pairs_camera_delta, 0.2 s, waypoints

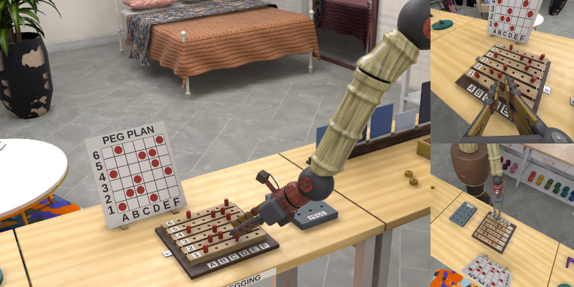R 61 223 1391, -61 48 63, 51 -38 77, 11. Camera 851, -5 -91 -41

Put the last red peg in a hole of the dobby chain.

position x=-1 y=+0 z=+0 rotation rx=-0.1 ry=-0.1 rz=+0.1 grip=+15
